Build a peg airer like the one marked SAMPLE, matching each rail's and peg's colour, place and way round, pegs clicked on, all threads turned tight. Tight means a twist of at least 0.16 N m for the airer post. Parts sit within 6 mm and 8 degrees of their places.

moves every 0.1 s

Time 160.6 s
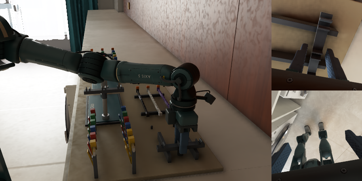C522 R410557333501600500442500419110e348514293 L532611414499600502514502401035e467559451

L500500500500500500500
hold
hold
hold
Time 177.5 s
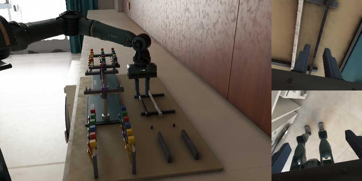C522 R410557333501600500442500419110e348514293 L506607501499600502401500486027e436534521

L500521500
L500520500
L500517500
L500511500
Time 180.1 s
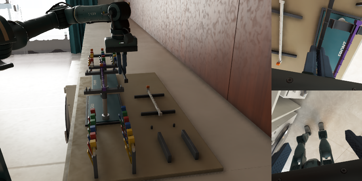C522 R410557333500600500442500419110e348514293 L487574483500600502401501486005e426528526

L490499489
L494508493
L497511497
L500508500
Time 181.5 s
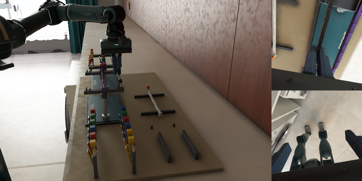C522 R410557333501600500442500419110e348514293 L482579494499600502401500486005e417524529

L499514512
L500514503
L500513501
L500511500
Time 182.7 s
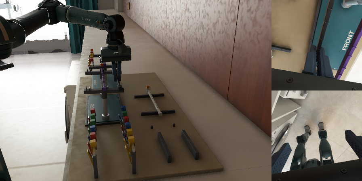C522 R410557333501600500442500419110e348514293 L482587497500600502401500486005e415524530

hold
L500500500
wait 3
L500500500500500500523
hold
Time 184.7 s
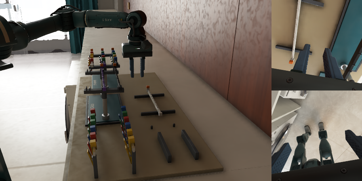C522 R410557333501600500442500419110e348514293 L504586500499600502401499486028e433532523

L540533506
L531534505
L520533503
L510526502
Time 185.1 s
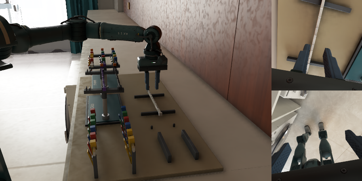C522 R410557333501600500442500419110e347514293 L517601502499600502401499486028e444540515

L503517501
L501507500
L500502500500500500500
hold
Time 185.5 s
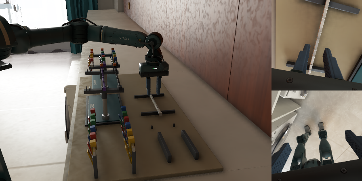C522 R410557333501600500442500419110e348514293 L518605503499600502401499486028e445541514

hold
L500508499
L500516499
L501521499
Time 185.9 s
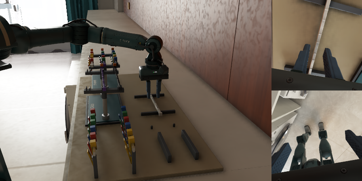C522 R410557333500600500442500419110e348514293 L518609502499600502401499486028e445542514

L501521500
L500517500
L500510500
L500505500
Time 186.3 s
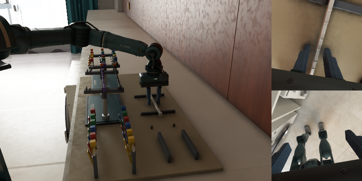C522 R410557333501600500442500419110e348514293 L518616502499600502401499486028e446544513

hold
hold
L500500500500500500472
hold
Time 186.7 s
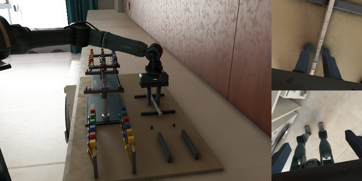C522 R410557333500600500442500419110e348514293 L518616502499600502401499486020e446544513

hold
hold
hold
hold
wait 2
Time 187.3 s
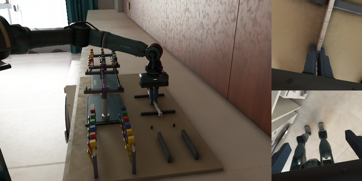C522 R410557333500600500442500419110e348514293 L518616502499600502401499486005e446544513

L498488499
L495476498
L487466495
L477461491
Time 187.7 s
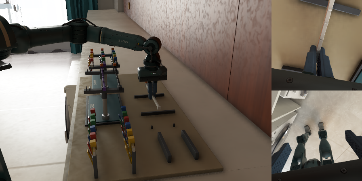C522 R410557333500600500442500419110e348514293 L515607501499600502401500486005e443540516

L470460488
L466462486
L465464485e477484514
L465464485
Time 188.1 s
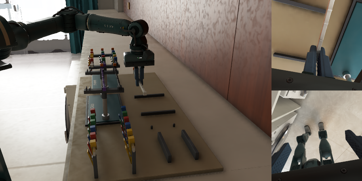C522 R410557333500600500442500419110e348514293 L501590495500600502401500486005e432531523

L464465485
L462466484
L460472483
L457479482
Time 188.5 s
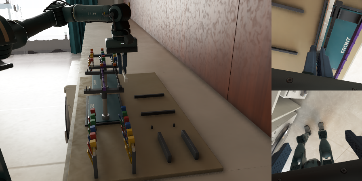C522 R410557333500600500442500419110e348514293 L485576489500600502401500486005e422525528

L454484480
L453487480
L455489481e479497505
L460494482
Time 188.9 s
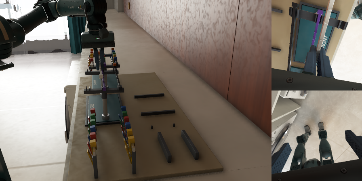C522 R410557333500600500442500419110e348514293 L466570480500600502401500485005e411522530

L471506487
L482516492
L491517495
L497513498
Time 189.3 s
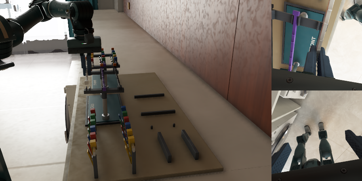C522 R410557333500600500442500419110e348514293 L457575476499600502401500485005e407521531

L500507500
L500503500
hold
hold
hold
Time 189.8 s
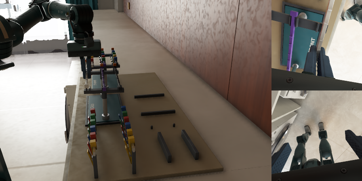C522 R410557333500600500442500419110e348514293 L457577476499600502401500486005e407521531

L499501509
L498502520500500501500
L497503531500500501500
L496505536
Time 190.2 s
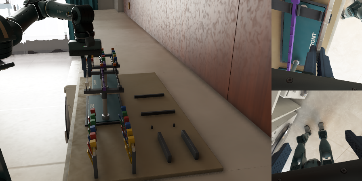C522 R410557333500600500442500419110e348514293 L456578484498600501401499486005e400519532

L496508530501500501500
L497511519
L499512509
L500511503
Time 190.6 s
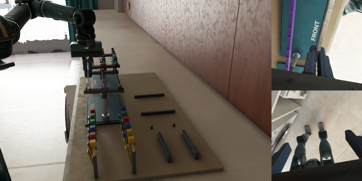C522 R410557333500600500442500419110e347514293 L455582493497600502401498486005e393518532

L500510500
L500510499e502504501
L500509500
L501507501
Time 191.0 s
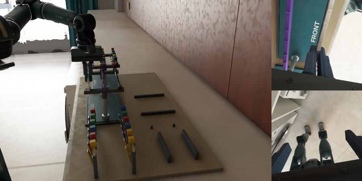C522 R410557333501600500442500419110e347514293 L454586493497600502401498486005e393519532

L501505500
hold
hold
hold
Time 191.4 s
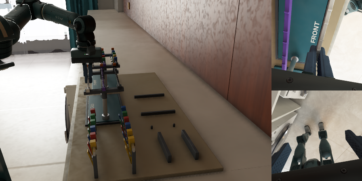C522 R410557333501600500442500419110e348514293 L454587493497600502401497486005e394519532

L501500500500500500500
hold
hold
hold
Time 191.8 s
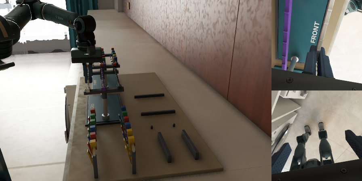C522 R410557333501600500442500419110e348514293 L454587493497600502401497486005e393519532

L500500500
hold
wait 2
L500500500500500500523
hold
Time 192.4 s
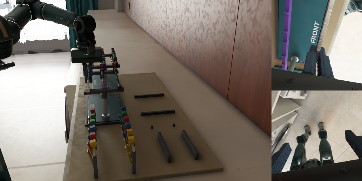C522 R410557333501600500442500419110e348514293 L454587493497600502401498486010e393519532

hold
hold
hold
hold
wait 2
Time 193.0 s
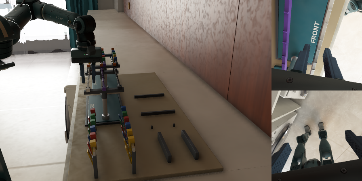C522 R410557333500600500442500419110e348514293 L454587493497600502401498486028e393519532

L502490499
L504479497
L510476488
L518479477
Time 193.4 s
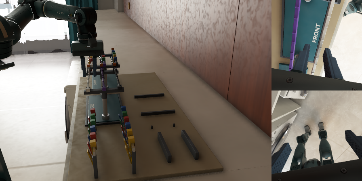C522 R410557333501600500442500419110e348514293 L457579489498600502401498486028e396519532

L526488467
L530497461
L532501459500500499500e558519488
L532501459e557526484
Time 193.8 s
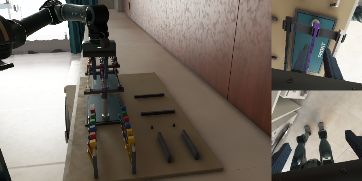C522 R410557333501600500442500419110e348514293 L470577473498600502401498486028e418524529

L532502459
L532504459
L531508460
L529512462
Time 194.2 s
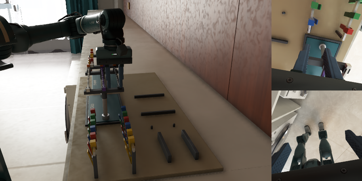C522 R410557333501600500442500419110e348514293 L484580455498600502401498486028e441537517

L521520472
L513524483500500499500
L506521493
L502515497
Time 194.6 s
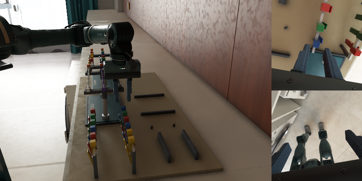C522 R410557333501600500442500419110e348514293 L489588449499600502401499486028e449544510

L500508499
hold
hold
L501509501500500499500
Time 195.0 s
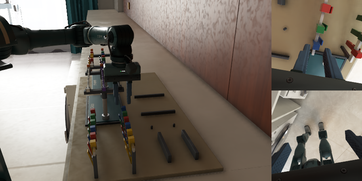C522 R410557333501600500442500419110e348514293 L489590449499600502401500486028e449544510

L502518500
L501519500
L501514500
L500508500
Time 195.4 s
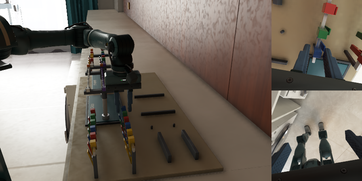C522 R410557333500600500442500419110e348514293 L490598449500600502401500486028e449545510

L500503500
hold
L500500500500500500472
hold
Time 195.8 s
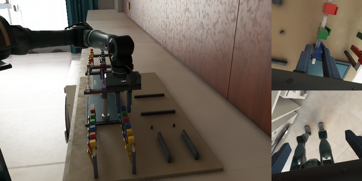C522 R410557333500600500442500419110e348514293 L490598449500600502401500486018e449545510

hold
hold
hold
hold
L500488500
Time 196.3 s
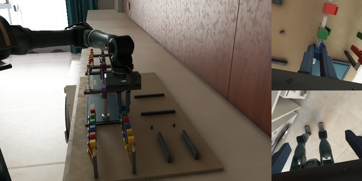C522 R410557333500600500442500419110e348514293 L490598449500600502401500486014e449545510

L500474500
L499460501
L498452502498500500500
L498450510497500500500
